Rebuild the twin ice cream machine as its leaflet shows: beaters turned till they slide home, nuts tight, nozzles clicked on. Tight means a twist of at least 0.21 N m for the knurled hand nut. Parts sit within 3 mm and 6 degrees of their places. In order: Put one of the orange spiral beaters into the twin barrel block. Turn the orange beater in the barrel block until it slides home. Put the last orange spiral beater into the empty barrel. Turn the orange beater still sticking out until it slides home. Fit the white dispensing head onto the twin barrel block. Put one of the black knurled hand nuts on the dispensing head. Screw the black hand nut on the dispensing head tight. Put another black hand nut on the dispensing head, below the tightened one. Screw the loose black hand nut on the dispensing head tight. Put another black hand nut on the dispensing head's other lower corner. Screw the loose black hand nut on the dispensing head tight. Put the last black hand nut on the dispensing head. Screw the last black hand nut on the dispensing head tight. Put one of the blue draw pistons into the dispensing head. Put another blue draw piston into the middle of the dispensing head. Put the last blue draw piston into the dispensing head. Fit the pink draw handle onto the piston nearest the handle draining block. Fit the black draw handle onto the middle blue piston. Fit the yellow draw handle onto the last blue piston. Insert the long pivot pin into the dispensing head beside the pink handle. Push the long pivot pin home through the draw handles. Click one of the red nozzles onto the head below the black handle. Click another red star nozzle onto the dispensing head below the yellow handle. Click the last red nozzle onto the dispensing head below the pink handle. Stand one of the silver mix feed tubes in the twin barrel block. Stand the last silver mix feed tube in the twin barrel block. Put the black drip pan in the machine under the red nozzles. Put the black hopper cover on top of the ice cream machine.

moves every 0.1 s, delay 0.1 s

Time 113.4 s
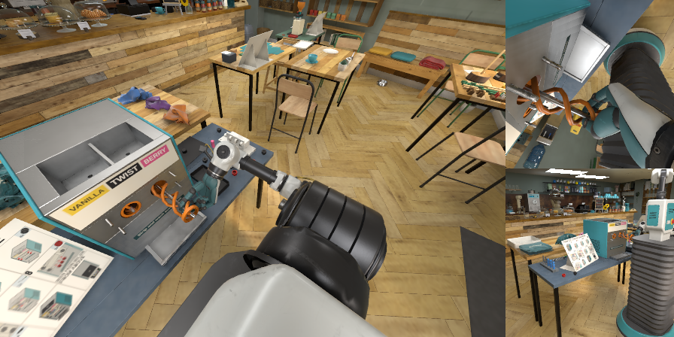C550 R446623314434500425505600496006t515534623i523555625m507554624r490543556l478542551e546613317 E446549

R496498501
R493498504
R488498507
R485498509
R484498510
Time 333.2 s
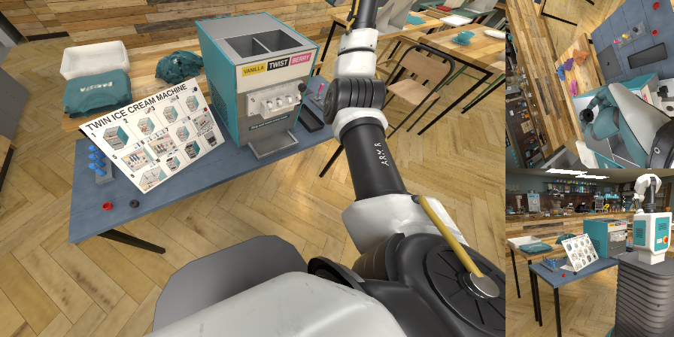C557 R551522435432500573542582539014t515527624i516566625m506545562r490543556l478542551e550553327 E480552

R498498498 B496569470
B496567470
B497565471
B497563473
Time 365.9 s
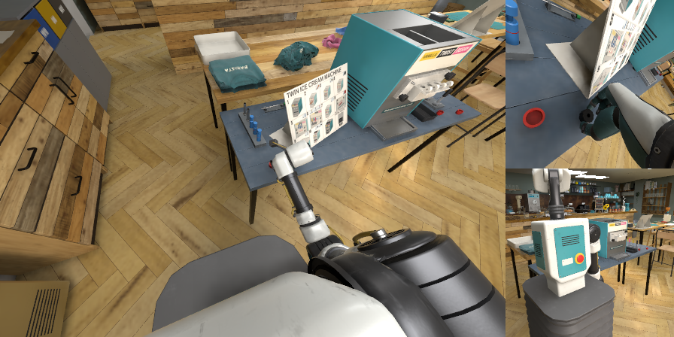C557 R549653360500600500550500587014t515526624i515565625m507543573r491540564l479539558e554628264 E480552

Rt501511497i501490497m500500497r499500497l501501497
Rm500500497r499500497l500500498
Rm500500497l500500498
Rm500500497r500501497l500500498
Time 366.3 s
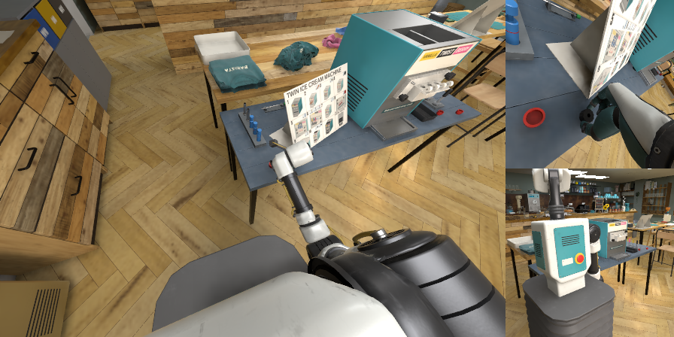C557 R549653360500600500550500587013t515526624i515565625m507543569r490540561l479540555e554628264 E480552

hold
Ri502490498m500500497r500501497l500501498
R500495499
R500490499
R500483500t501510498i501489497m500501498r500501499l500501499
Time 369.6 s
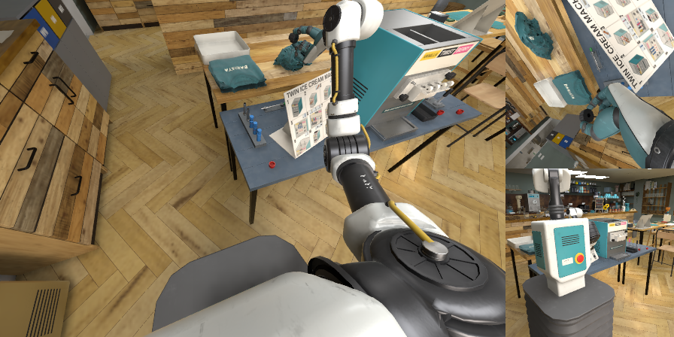C557 R537556421431500572519597518014t515526624i515565625m507545563r490543556l478542551e561584319 E480552

hold
B500498498
B500492493
B500483486
B501474478
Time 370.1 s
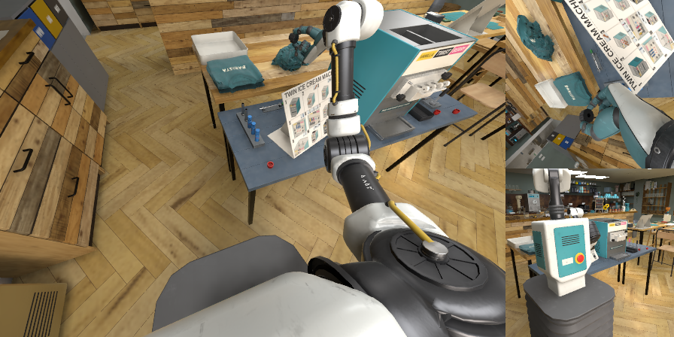C557 R537556421431500572519596518014t515526624i515565625m507545563r490543556l478542551e563584320 E480552

B501465471
B500458465
B500453461
B500449457
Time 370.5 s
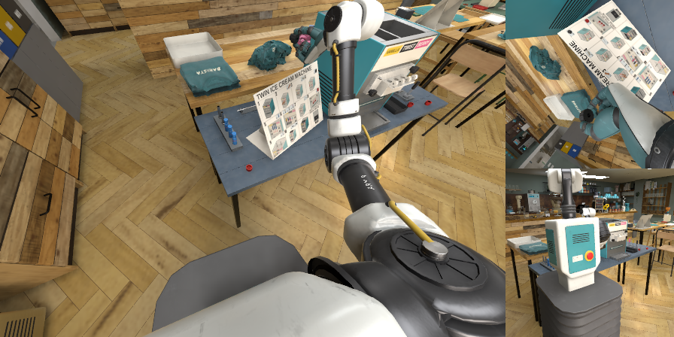C557 R537557421431500572519597518014t515526624i515565625m507545563r490543556l478542551e562584319 E480552

B500446454
B500446454
B500447455
B500449456
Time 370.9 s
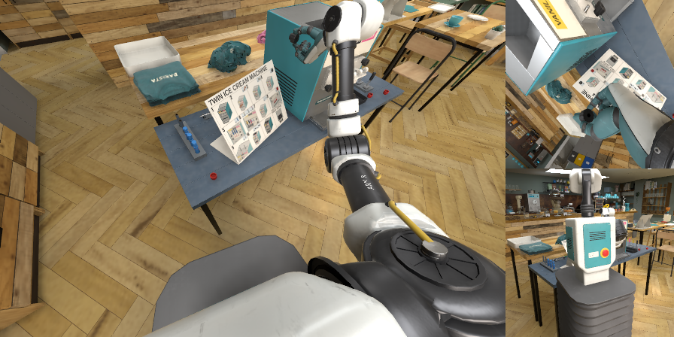C557 R537556421431500572519597518014t515526624i515565625m507545563r490543556l478542551e561584319 E480552

B500453460
B500458465
B500465471
B500473477
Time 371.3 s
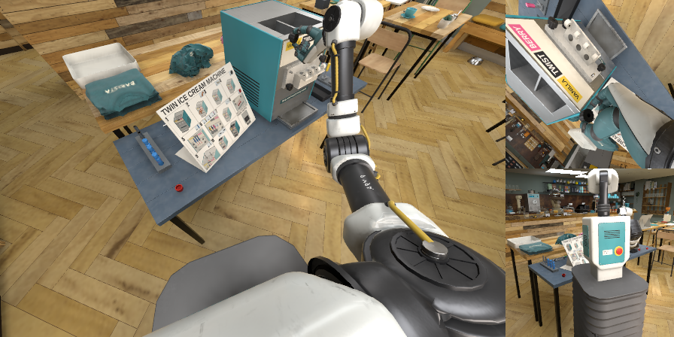C557 R536557421431500572519597518014t515526624i515565625m507545563r490543556l478542551e559584319 E480552

B500482484
B500492493
hold
hold
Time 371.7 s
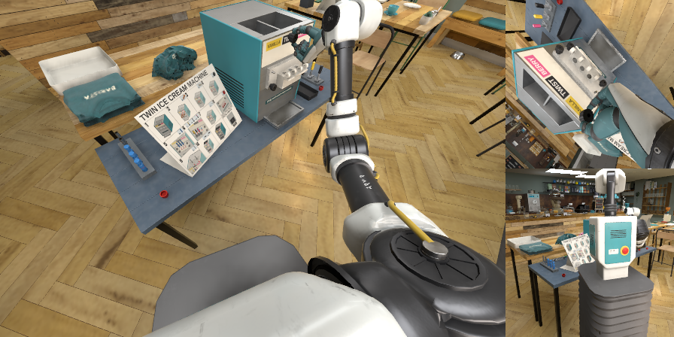C557 R536556421431500572519597518014t515526624i515565625m507545563r490543556l478542551e559584319 E480552

hold
hold
hold
hold
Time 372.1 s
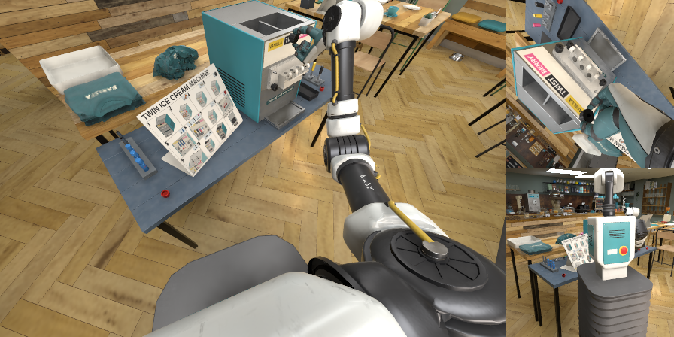C557 R537556421431500572519597518014t515526624i515565625m507545563r490543556l478542551e561584319 E480552

hold
hold
hold
hold
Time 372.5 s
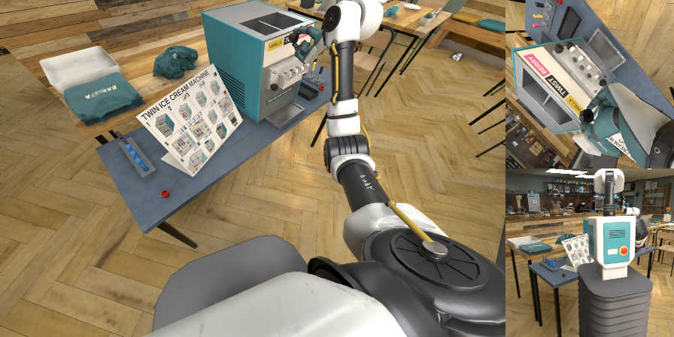C557 R537556421431500572519597518014t515526624i515565625m507545563r490543556l478542551e561584319 E480552

R500509498
R500522498
R501540499
R501550499
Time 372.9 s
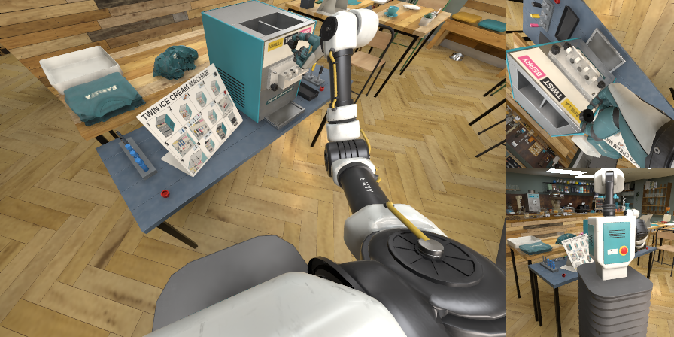C557 R537565421431500572519597518014t515526624i515565625m507545563r490543556l478542551e563589316 E480552

R502556499
R502553498500501500500
R501545498
R500532498
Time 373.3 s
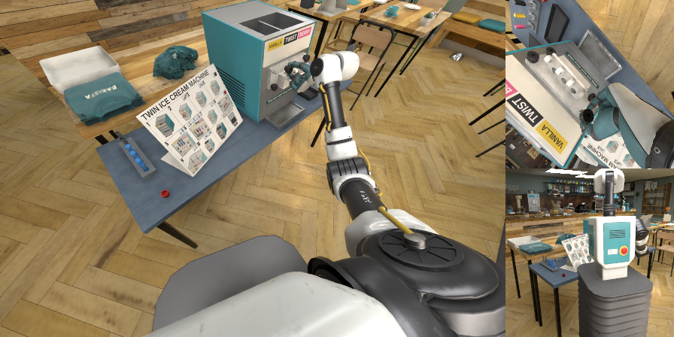C557 R538587421432500573519597518014t515526624i515565625m507545563r490543556l478542551e566598308 E480552

R500517499
hold
hold
hold
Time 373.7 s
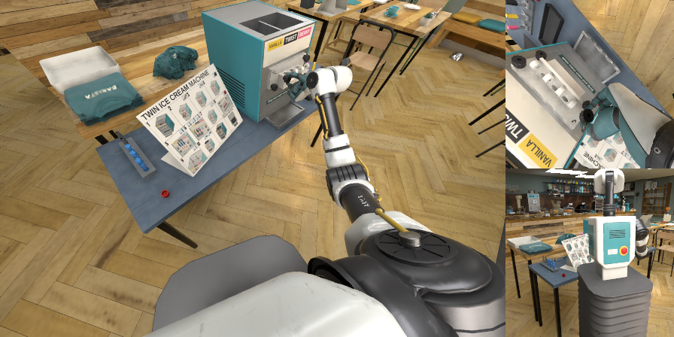C557 R538591421432500573519597518014t515526624i515565625m507545563r490543556l478542551e566600307 E480552

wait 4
Rt500510498i502489497
R498497498
hold
hold
hold
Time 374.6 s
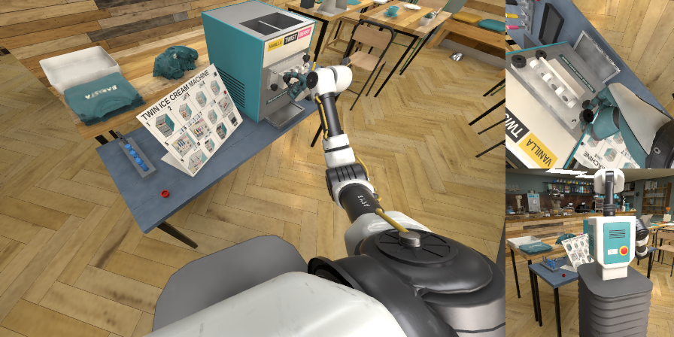C557 R538591421432500573519597518014t515526624i515565625m507545563r490543556l478542551e566600307 E480552

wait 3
R497498502
R493498506500499500500
R488498511499498499500
R486498513499497498500
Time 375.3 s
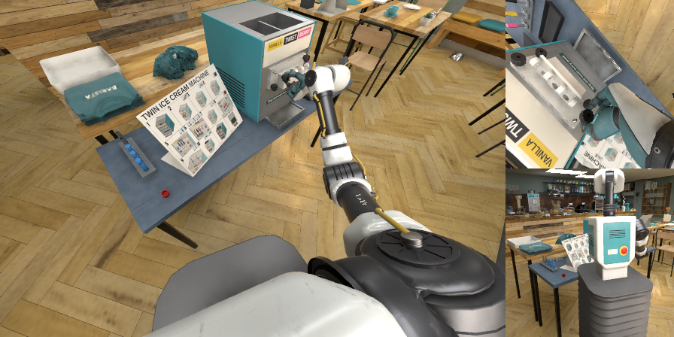C557 R535591424431501572519597517014t515526624i515565625m507545563r490543556l478542551e562599309 E480552

R487498512
R490498508499499499500
R495498503
R498497500
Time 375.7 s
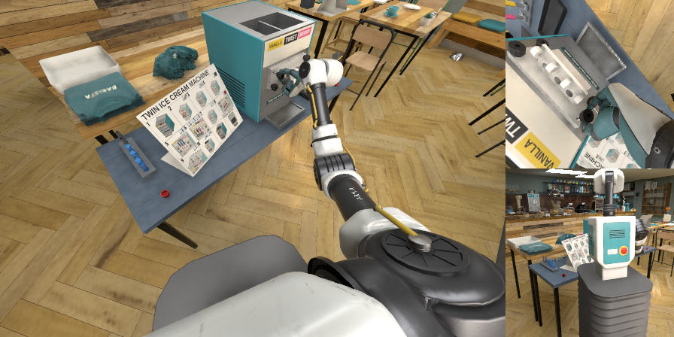C557 R532591428429503570520597517014t515526624i515565625m507545563r490543556l478542551e556596313 E480552

hold
hold
R499498499
R498498500
R497498501
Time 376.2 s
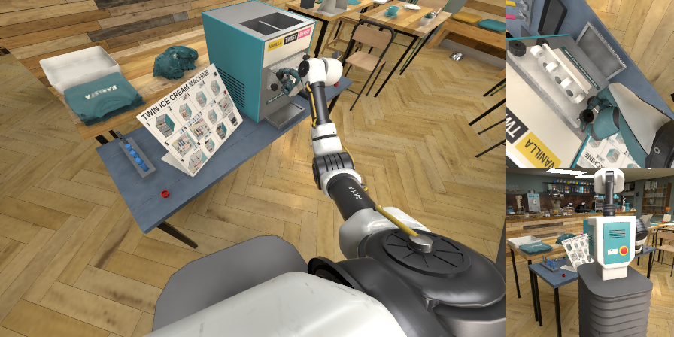C557 R531592428429503571520597516014t515526624i515565625m507545563r490543556l478542551e556595313 E480552

R496498501
R496497502
R496497502
R496498502t502510498
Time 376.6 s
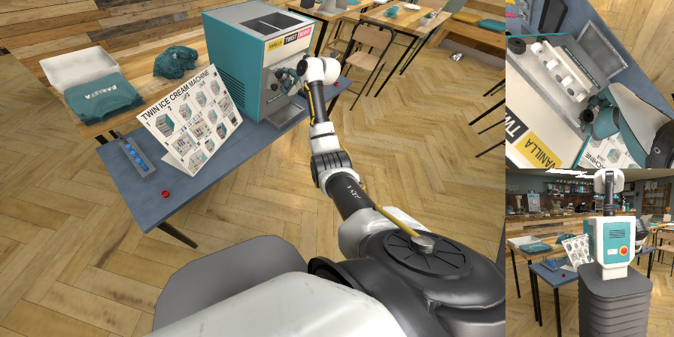C557 R530591429429503570520597516014t515526624i515565625m507545563r490543556l478542551e554595314 E480552

R496498502
R496498502
R496498502
R496498502
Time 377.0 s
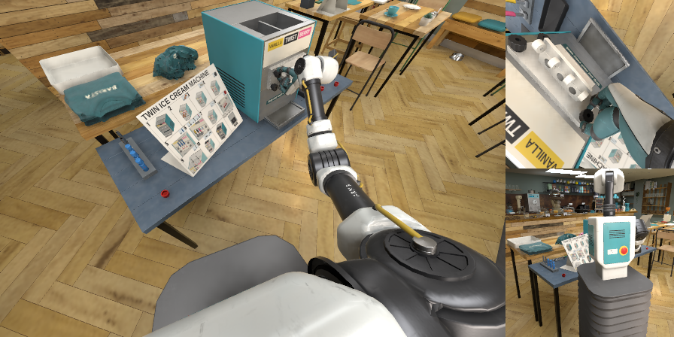C557 R529592431429503571520597516014t516526624i515565625m507545563r490543556l478542551e552594315 E480552

R497497501
R498497500498500503500
R499497499500500500500
hold
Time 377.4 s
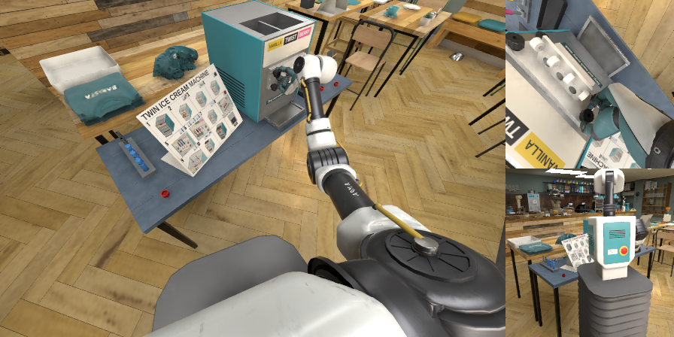C557 R528592431429503570519597515014t515526624i515565625m507545563r490543556l478542551e552593316 E480552

hold
hold
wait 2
R499497500495500506500
R499497500490500512500
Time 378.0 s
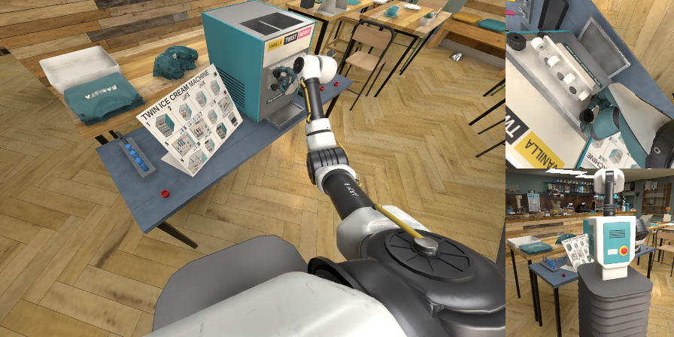C557 R528592431429503570518597514014t515526624i515565625m507545563r490543556l478542551e552593316 E480552

R499497500487500515500
R498498500487499514500
R498497500491499510500
hold
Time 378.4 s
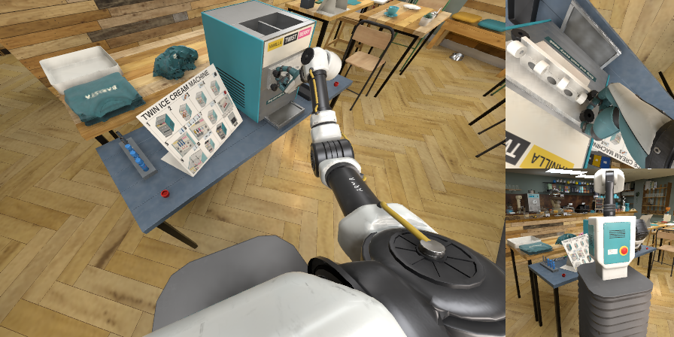C557 R528592431428501570500600498014t514527624i515565625m507545563r490543556l478542551e553587319 E480552

hold
hold
R499498499
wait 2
Rt504510498
Rt502506499i500493498
R498497499t500501500i500499500
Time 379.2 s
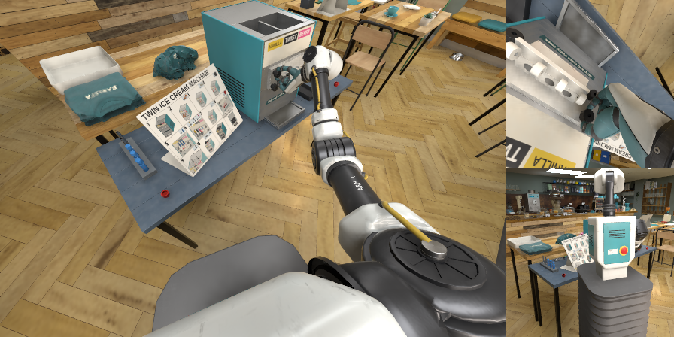C557 R528592431428501570499600497014t515526624i515565625m507545563r490543556l478542551e554587319 E480552

R498497500t499498500i500502500
R498497500499501501500t500496500i501504500
R497497499498501502500t500494500i500505500m500499502r500499501l500499501
R498497497497502504500t501496500i500505500m500499505r500498504l500500503
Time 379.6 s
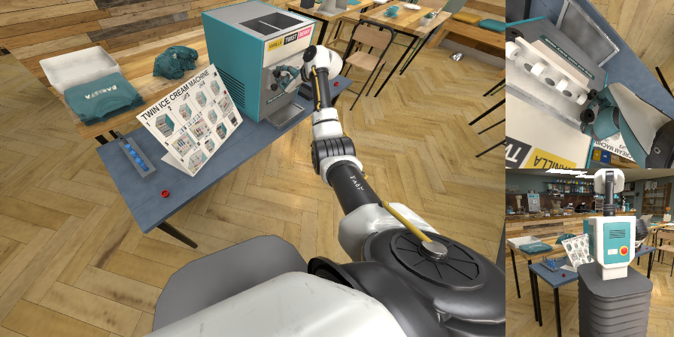C557 R528592432429501570498600497018t514523624i515569625m507545563r490543556l478542551e553586320 E480552

R501498499495503506500m500500506l501498505
R507500505494503507500m499500506r500499507l500499503
R511496510494503507500m499500506l501498503
R509486508m500499505r500500504l501499503
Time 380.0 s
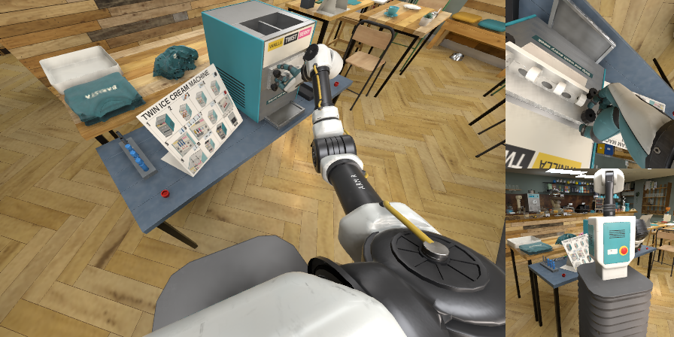C557 R529592433431500572490599490023t515520624i515573625m506544570r490540562l478540556e554582322 E480552

R503479501m500500502r500500502
R492481491m500500502l500500502
R484488484m500500501r500500501
R476491479l500500501
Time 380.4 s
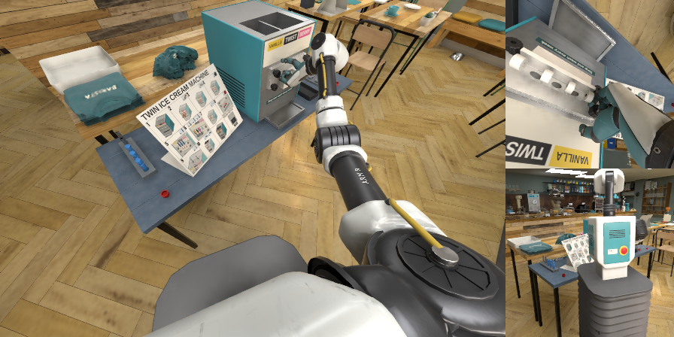C557 R530587433433501574488599488026t515520624i518578626m506544574r490540565l479539559e554582321 E480552

R475497477i498491499
R481513482i498486499
R495529493
R508527507i499500500
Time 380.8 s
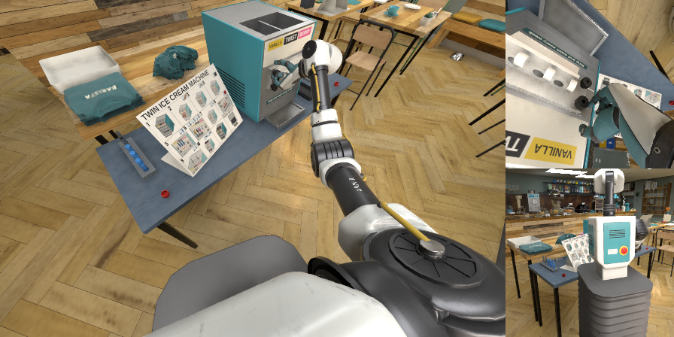C557 R523590427432500573488599488022t515520624i515571625m506544574r490540566l479539559e554591317 E480552

R517512516
R520504518
R519496515t506503500i500501500
R513481511t507506500
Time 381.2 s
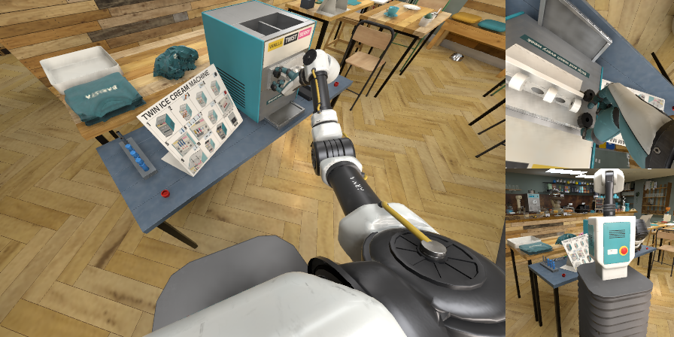C557 R529595433432500573487599489027t512516624i514571625m506544574r490540566l479539559e554583322 E480552

R503467504t503504500i501502500
R492470492t500501500i500501500
R484483483
R477491478t499499500
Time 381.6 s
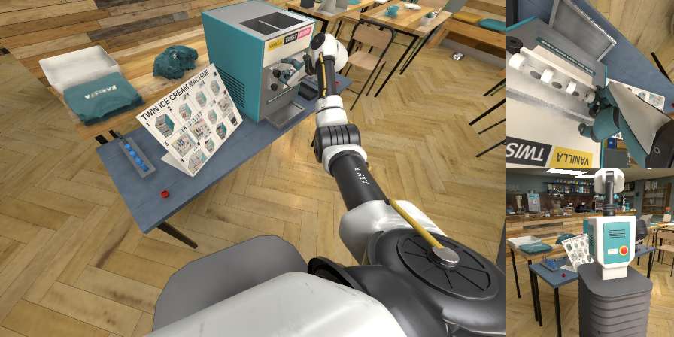C557 R530587434433501574488599488025t516521624i517578626m506544574r490540566l479539559e553582321 E480552

R475497477i498492499
R482513482i498486499
R494530493
R508527507i500499500
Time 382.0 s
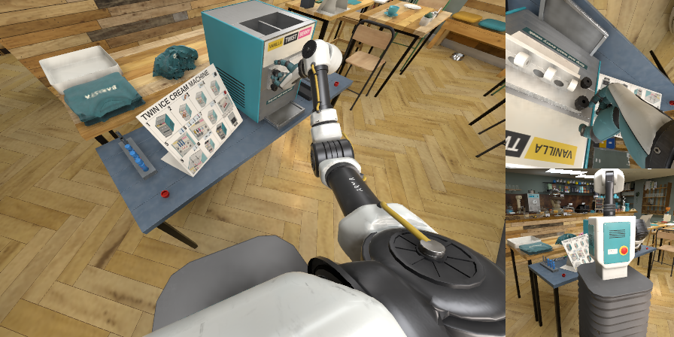C557 R523590427432500573488599488023t515520624i515572625m506544574r490540566l479539559e553591318 E480552

R517511516i500502500
R520503518
R519497515
R513481511t506505500i501502501
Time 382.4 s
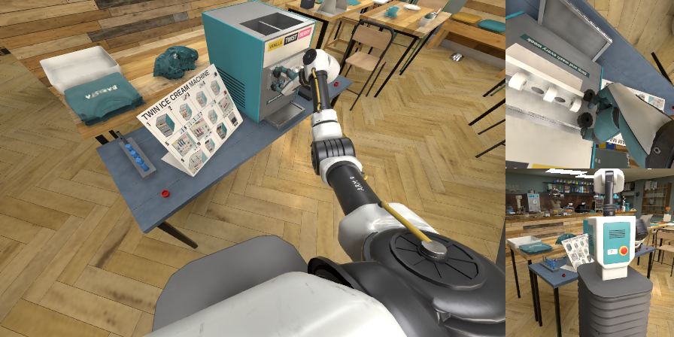C557 R529595433432500573487599489026t512516624i515571625m506544574r490540566l479539559e554583322 E480552

R503467504t503504500
R492470493t500501500
R484484483
R477491478
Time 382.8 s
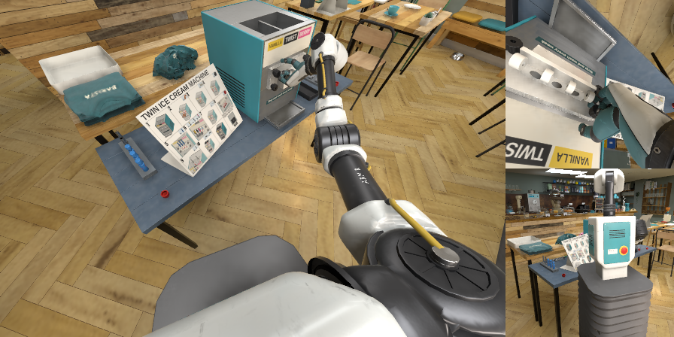C557 R530587434433501574488599488025t516521624i517578626m506544574r490540566l479539559e553581321 E480552

R475497477i498492499
R482513483i499486498
R495529493i499492499
R508527506i499499500
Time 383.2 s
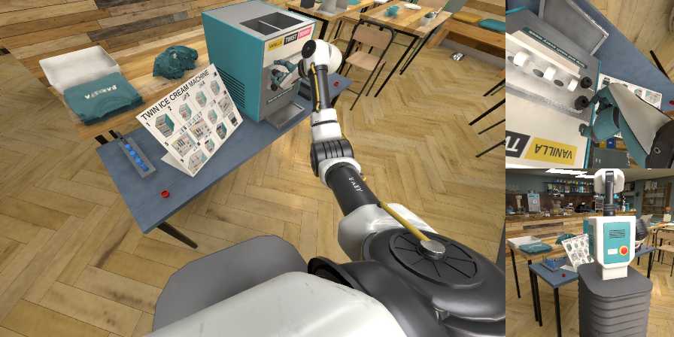C557 R523590428432500573488599488022t515521624i516572625m506544574r490540566l479539559e553591318 E480552

R517512515i500502500
R520503518i500502500
R519496516t506503500
R514481512t507505500
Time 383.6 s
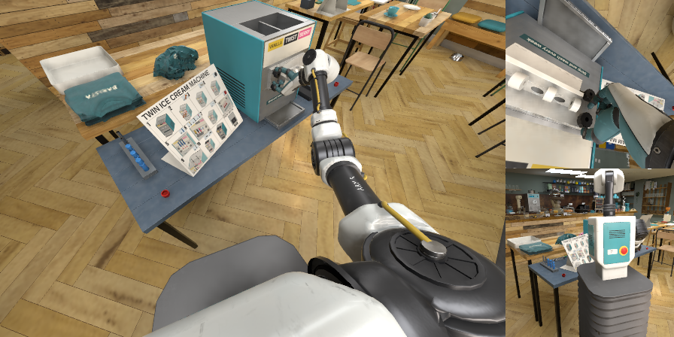C557 R529595433432500573487599489026t511516624i515571625m506544574r490540566l479539559e553583322 E480552

R503468505i500502501
R492470492t500501500
R484483483t499500500
R477491478i499497499
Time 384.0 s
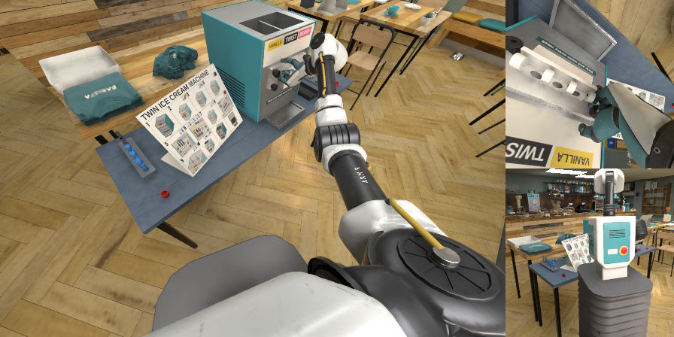C557 R530587434433501574488599488025t516521624i517578626m506544574r490540566l479539559e553581321 E480552

R474498476i498492498
R481513482i499486498
R495529493i500491499
R508526507i499499500
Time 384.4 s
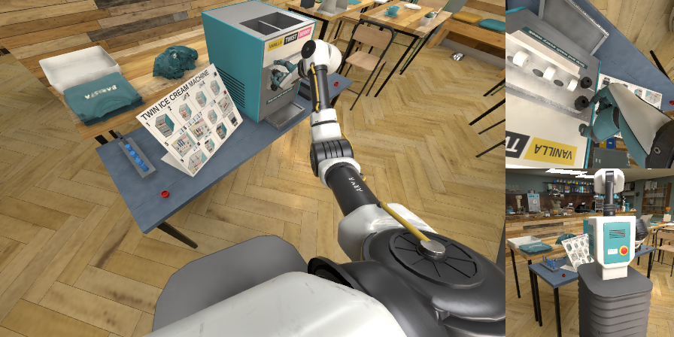C557 R523590428432500573488599488022t515520624i516572625m506544574r490540566l479539559e553590318 E480552

R517512515i500502501
R520503518i500502501
R518503515
R512505510t506505500i500503500
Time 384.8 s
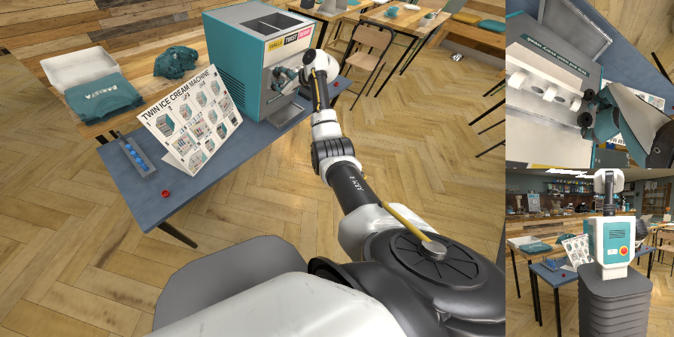C557 R529594434432499573487599489025t512517624i515570625m506544574r490540566l479539559e553583322 E480552

Rt504504500i500504500
Rt501501500
Rt499500500i500505501
R497496497
